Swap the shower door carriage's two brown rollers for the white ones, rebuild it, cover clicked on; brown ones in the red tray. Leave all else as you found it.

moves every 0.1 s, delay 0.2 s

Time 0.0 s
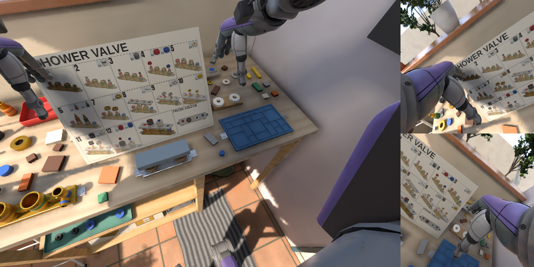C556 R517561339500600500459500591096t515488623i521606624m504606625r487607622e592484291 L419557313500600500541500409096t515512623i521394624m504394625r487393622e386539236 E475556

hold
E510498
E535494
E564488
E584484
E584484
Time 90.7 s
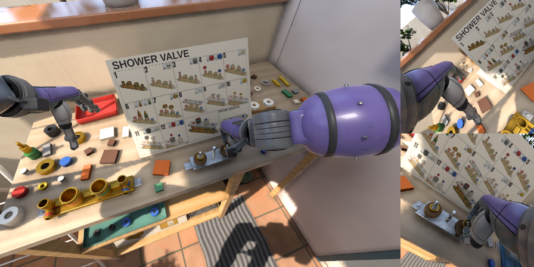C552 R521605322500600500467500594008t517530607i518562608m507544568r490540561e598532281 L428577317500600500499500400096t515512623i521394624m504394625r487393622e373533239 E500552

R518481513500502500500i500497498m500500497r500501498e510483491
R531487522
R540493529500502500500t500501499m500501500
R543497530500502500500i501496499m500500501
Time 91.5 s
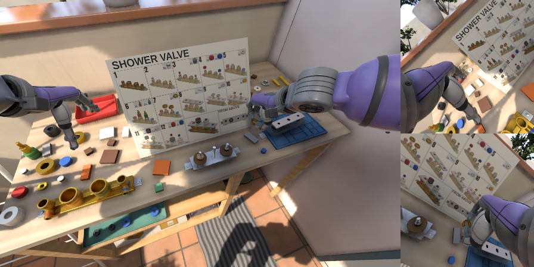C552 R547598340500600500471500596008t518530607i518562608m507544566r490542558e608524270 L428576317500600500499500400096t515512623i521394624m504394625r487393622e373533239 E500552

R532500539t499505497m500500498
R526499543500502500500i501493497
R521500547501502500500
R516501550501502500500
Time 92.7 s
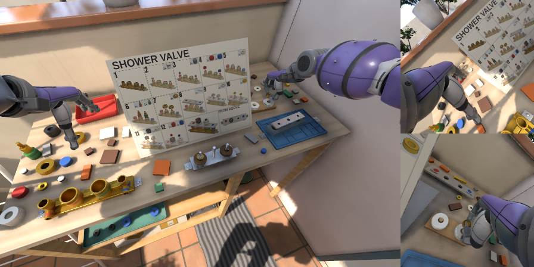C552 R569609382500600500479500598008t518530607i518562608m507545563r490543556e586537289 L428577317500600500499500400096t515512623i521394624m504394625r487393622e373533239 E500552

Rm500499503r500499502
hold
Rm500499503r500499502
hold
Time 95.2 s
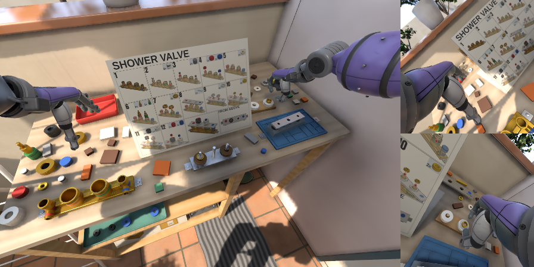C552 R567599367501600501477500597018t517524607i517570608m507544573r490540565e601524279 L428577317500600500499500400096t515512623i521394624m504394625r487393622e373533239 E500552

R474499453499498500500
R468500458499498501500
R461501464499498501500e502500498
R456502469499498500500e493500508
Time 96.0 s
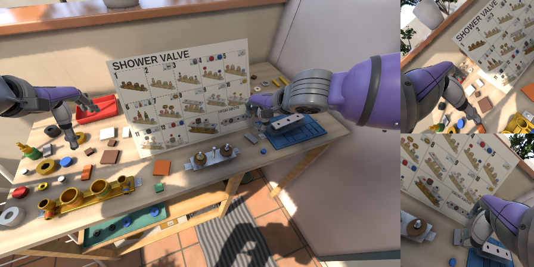C552 R537599334501600500472500596018t517524607i517570608m507544574r490540566e604523275 L428576317500600500499500400096t515512623i521394624m504394625r487393622e373533239 E500552

R454502475e475504523
R452502474499498500500e470504525
R453503475e466506525
R456506475500498500500e464509523
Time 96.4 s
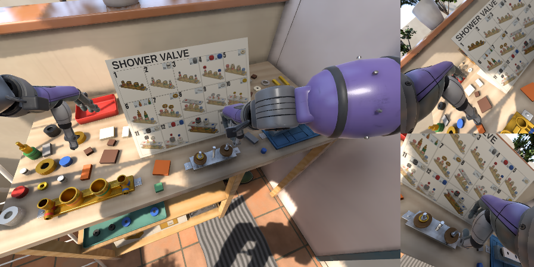C552 R516599324501600500470500595018t517524607i517570608m507544574r490540566e593526285 L428576317500600500499500400096t515512623i521394624m504394625r487393622e373533239 E500552

R464510481
R474517485500499501500
R488520493
R497521498500499500500
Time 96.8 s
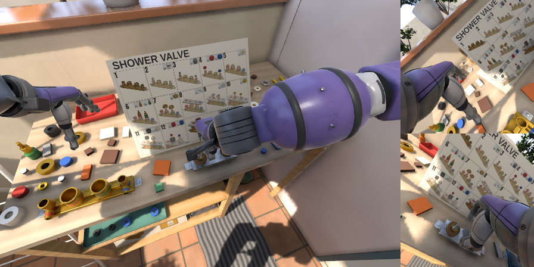C552 R500604315500600500468500595018t517524607i517570608m507544574r490540566e580532293 L428577317500600500499500400096t515512623i521394624m504394625r487393622e373533239 E500552

R500521500
R500518500e497509500
R500512500
hold
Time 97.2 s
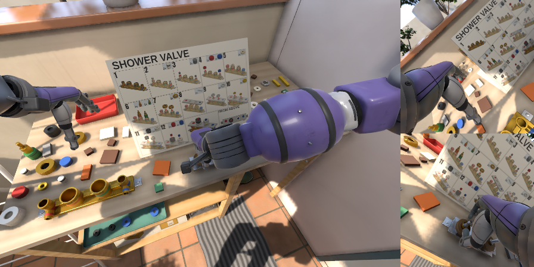C552 R499613314500600500467500594018t517524607i517570608m507544574r490540566e578537293 L428577317500600500499500400096t515512623i521394624m504394625r487393622e373533239 E500552

hold
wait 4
Rt500505500i500494500
hold
Ri501494500
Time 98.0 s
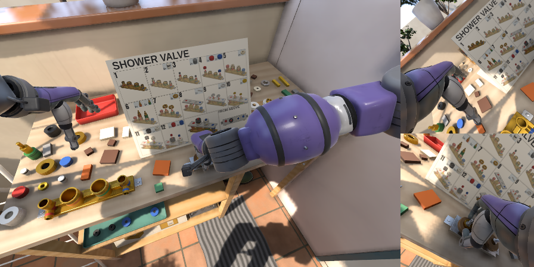C552 R499614314500600500467500594017t517525607i517569608m507544574r490540566e578538293 L428577317500600500499500400096t515512623i521394624m504394625r487393622e373533239 E500552

Ri501494500
Ri501494500
Rt500498499i500499499
Rt500500498i500498497m500500499r500500499
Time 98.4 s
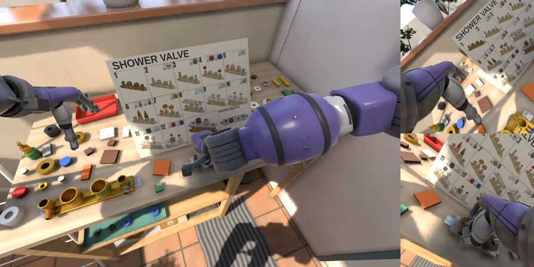C552 R499614314500600500467500594010t517529607i518563609m507544574r490540566e578538293 L428577317500600500499500400096t515512623i521394624m504394625r487393622e373533239 E500552

Rt501504498i501496497m500500497r500500497
R501495499i501494497
R500486499t500505499i501493498m500500497r500500497
R500479500t500504499i501492497m500500497r500500497
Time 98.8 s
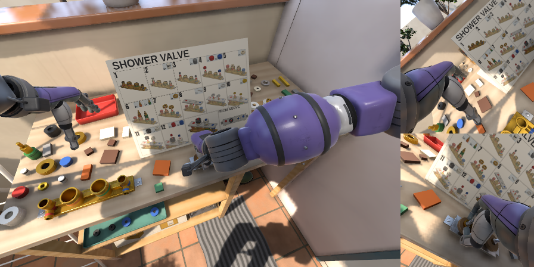C552 R499614314500600500467500594009t518529605i518562608m507544572r490540564e578537293 L428577317500600500499500400096t515512623i521394624m504394625r487393622e373533239 E500552

R500478500i501493497m500500497
R505478503t500502498i501495498m500500497r500501497e506484498
R513478507t499501498i501496498m500500497e512479495
R525481514500501500500
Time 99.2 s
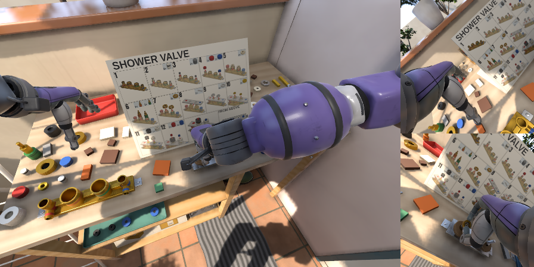C552 R499605314500600500467500594008t518529607i518562608m507544569r490540561e580532293 L428577317500600500499500400096t515512623i521394624m504394625r487393622e373533239 E500552

R538489520
R545495525499501500500
R548498526t500502499e535491474
R549499527500501500500t500503499i501495498e531492474
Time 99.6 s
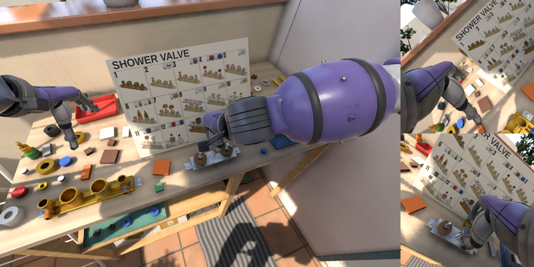C552 R512598321500600500468500595009t517529606i518562608m507544566r490541559e593526285 L428576317500600500499500400096t515512623i521394624m504394625r487393622e373533239 E500552

R549500527m500501499r500501499e527494475
R549500527500501500500t500504498i501494497m500501498r500501498e521497478
R549500526t500504497i501493497e518497480
R548500526500501500500t500505497m500500498r500501498e513495484
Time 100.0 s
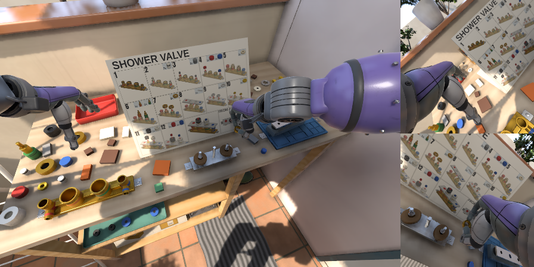C552 R534598333500600500469500595009t518530607i518562608m507544566r490542558e605523274 L428576317500600500499500400096t515512623i521394624m504394625r487393622e373533239 E500552

R548500527501502500500i501492496
R543499532
R535501538
R519499547500501499500
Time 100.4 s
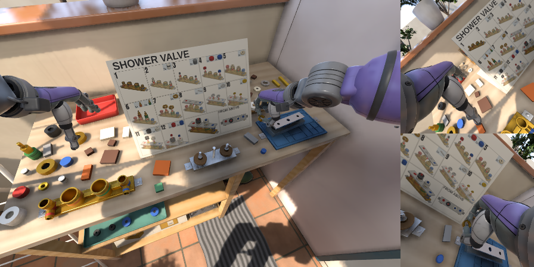C552 R554599344500600500471500596008t518530607i518562608m507544563r490543556e609523269 L428577317500600500499500400096t515512623i521394624m504394625r487393622e373533239 E500552

R500501550
R488506549e463508537
R482514547501501500500e459514535
R484521536501501500500e464520527
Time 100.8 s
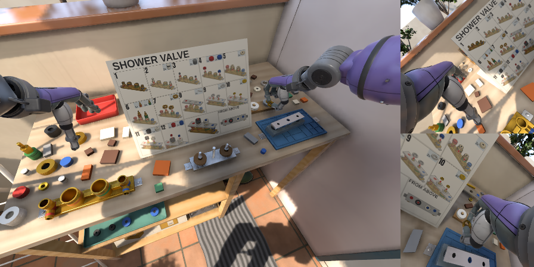C552 R561599364500600499472501596008t518530607i518562608m507544563r490543556e598524281 L428577317500600500499500400096t515512623i521394624m504394625r487393622e373533239 E500552

R491525518e477520516
R496521505
R499510501
R499503500t499503497i501494497m500501499
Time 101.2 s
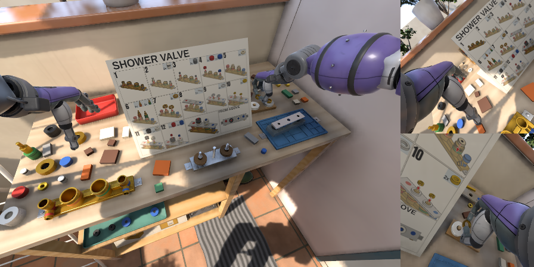C552 R556607376500600499473501596008t518530607i518562608m507544563r490543556e587531289 L428577317500600500499500400096t515512623i521394624m504394625r487393622e373533239 E500552

Rt499501498i501496498m500500501r500500501
Rm500500502r500499502
Ri501495498m500499503
Rt499501499r500499502
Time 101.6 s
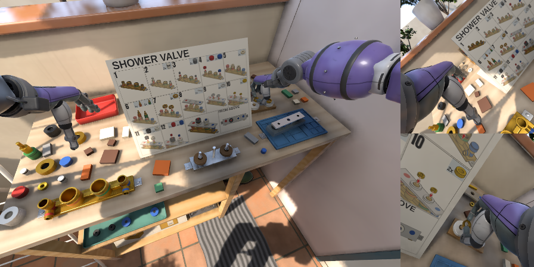C552 R556609377500600500473500596009t518530606i518562609m507545563r490543556e587532289 L428576317500600500499500400096t515512623i521394624m504394625r487393622e373533239 E500552

hold
hold
R499507501
R498513502
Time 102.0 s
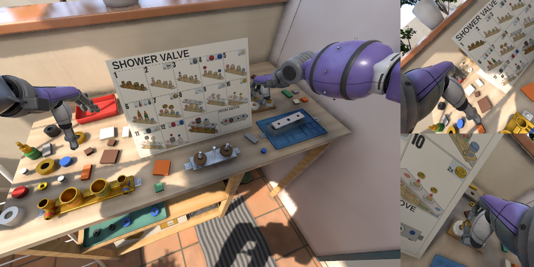C552 R556609377500600500473500596009t517529607i518562608m507544566r490542559e587532289 L428577317500600500499500400096t515512623i521394624m504394625r487393622e373533239 E500552

R498514501
R500510500
R501506500
hold
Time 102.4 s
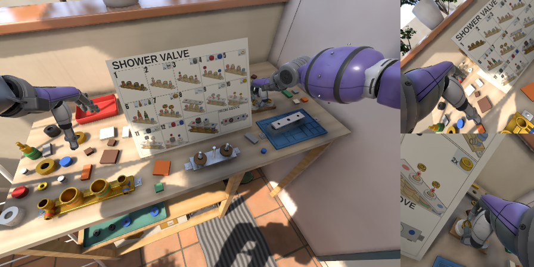C552 R555614377500600500473500596009t517529607i518562608m507544566r490542559e585535290 L428577317500600500499500400096t515512623i521394624m504394625r487393622e373533239 E500552

hold
Ri501497499m500500501
Rt500501500i500499500
Rt500499500i500501500m500500499
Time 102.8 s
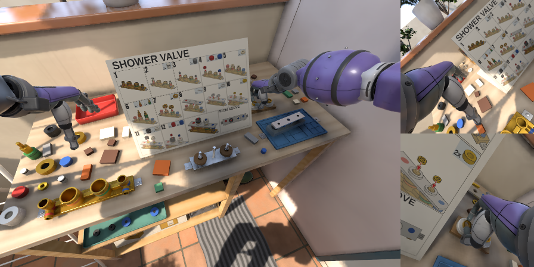C552 R555614377500600500473500596009t517529606i518562608m507544566r490542559e585536290 L428577317500600500499500400096t515512623i521394624m504394625r487393622e373533239 E500552

R500499500t500498500m500500499
R500492500t500497500i500502499
R501483501t500497500i500503500
R508480502500501500500t500495500i499507500m500500504r500499503
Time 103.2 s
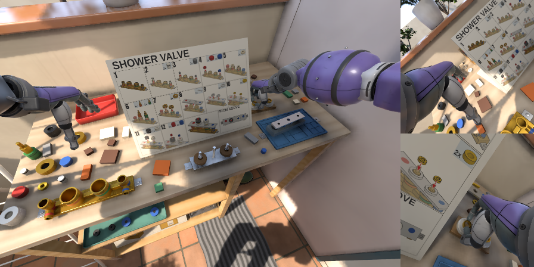C552 R555613377500600500473500596011t517528606i518563608m507544565r490542559e585535290 L428577317500600500499500400096t515512623i521394624m504394625r487393622e373533239 E500552

R517482504500502500500t500498500i499506500m500500506r500499505
R527488507500503500500t500499500m500500506r500499505
R532496508499504501500m500500505r500499504e502503498
R528501507
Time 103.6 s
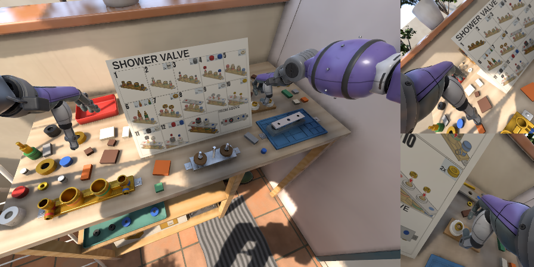C552 R560606378500600500475500597018t517524606i517569608m507544570r490541562e588532288 L428577317500600500499500400096t515512623i521394624m504394625r487393622e373533239 E500552

R520501506500502500500
R510502502r500500501
hold
hold
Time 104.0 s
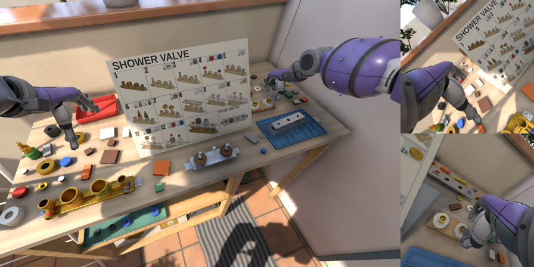C552 R571606381499600499479501598018t517524606i517570608m507544574r490540565e588535288 L428577317500600500499500400096t515512623i521394624m504394625r487393622e373533239 E500552

hold
Rt500499501i500501501m499500501
Rt501494508i500508510m499501512
Rt500482517i501522517m498509533
Rt501471516i503531514m499537547
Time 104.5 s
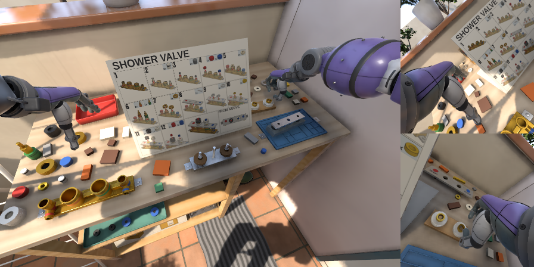C552 R571606381500600499479500598018t517524607i517570609m506544574r490540566e588535288 L428577317500600500499500400096t515512623i521394624m504394625r487393622e373533239 E500552

Rt498471508i506526505m501559538
Ri506513500m502547519
Rt498491499i504504499m502529503
Rm500512499
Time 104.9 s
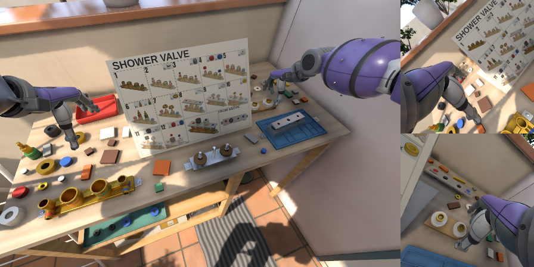C552 R571606381500600499479500598087t517494624i521604625m505587625r490540566e588535288 L428577317500600500499500400096t515512623i521394624m504394625r487393622e373533239 E500552

hold
Rm500503500
hold
Li501500500r500508501
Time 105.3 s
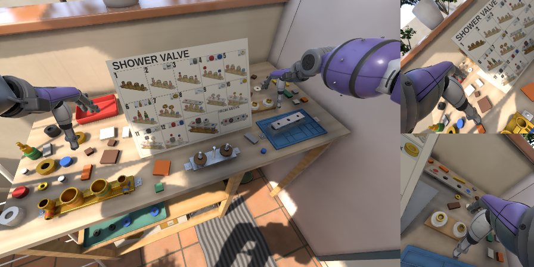C552 R571606381500600500479500598096t516488623i524606624m506606625r490540566e588535288 L428577317500600500499500400096t515512623i521394624m504394625r487393622e373533239 E500552

Li502500500m501500500r500538496
Lm502500500r502563471
Li502500500r502555450
Lr503529453
Lr501506472
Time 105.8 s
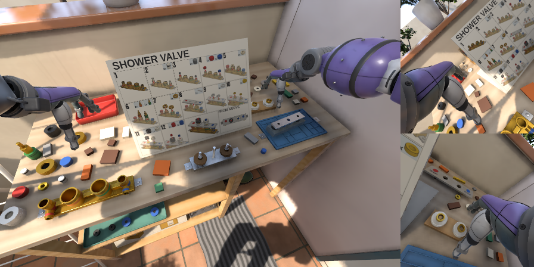C552 R571606381500600500479500598096t516488623i524606624m506606625r490540566e588535288 L428577317500600500499500400096t515512623i523394624m505394625r488446607e373533239 E500552

Lr500500490
Lr500499495
Rt499510501i500495501m500495500 L506501498t500495501i500509501m500506500
Rt499515501i500489501m500489500 L517502494500501500500t500489501i500514501m500511500
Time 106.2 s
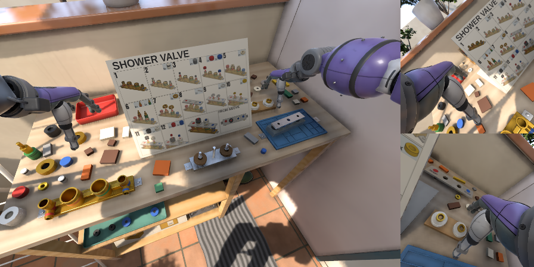C552 R571606381500600500479500598096t516488623i524606624m506606625r490540566e588535288 L428577317500600500499500400096t515512623i524395624m506394625r490460568e373533239 E500552

Rt499515501i500488501m500488500 L529504490500502500500t500489501i500514500m500512500
Rt500512500i500488500m500488500 L538506488500503500500t500487500i500511500m500512500
Rt500512500i500488500m500488500 L541507488500503500500t500488500i500512500m500512500
Rt500507500i500489500m500488500 L543508490500503500500t500487500i500506500m500512500
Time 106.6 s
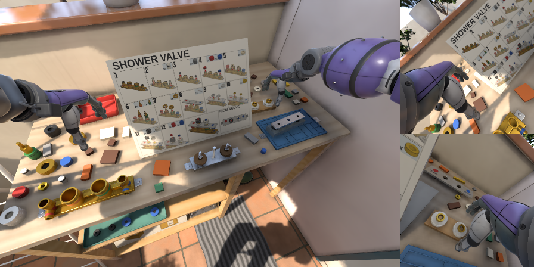C552 R571606381500600499479500598077t515503624i523594626m506595625r490540566e588535288 L437578314500600500497500400079t515501624i524409625m506405625r490459566e375539246 E500552

Rt500506500i500495500m500490500 L543510494500503500500t500494500i500505500m500505500
Rt500506500i501500500m500499500 L544511496500503500500t500495500i500502500m500505500
Rt500501500i500498500m500498500 L544512500500503500500t500497500i500503500m500502500e531526538
Ri500498500m500498500 L543513503500504500500t501486499i499508500m500507499r500500498e534522535
